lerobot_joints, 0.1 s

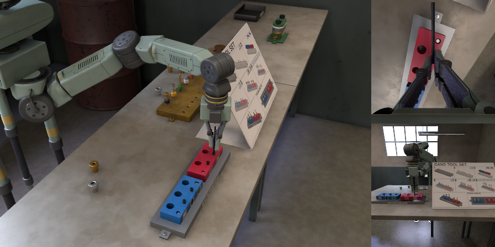R joints -42 116 96 66 64 96 -132, 831 76 96, 0 0 -100, 95 31 0, 4. Torso joints 571. Base. Camera 1118 -765 767, -34 75 -56, 91 41 -1
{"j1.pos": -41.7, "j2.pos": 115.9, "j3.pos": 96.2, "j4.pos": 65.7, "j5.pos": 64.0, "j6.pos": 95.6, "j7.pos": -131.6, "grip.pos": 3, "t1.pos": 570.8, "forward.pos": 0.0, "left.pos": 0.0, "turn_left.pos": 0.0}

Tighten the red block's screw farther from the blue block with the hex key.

{"j1.pos": -41.6, "j2.pos": 114.7, "j3.pos": 94.3, "j4.pos": 65.4, "j5.pos": 65.9, "j6.pos": 96.7, "j7.pos": -113.0, "grip.pos": 0, "t1.pos": 570.8, "forward.pos": -0.1, "left.pos": 0.0, "turn_left.pos": 0.0}
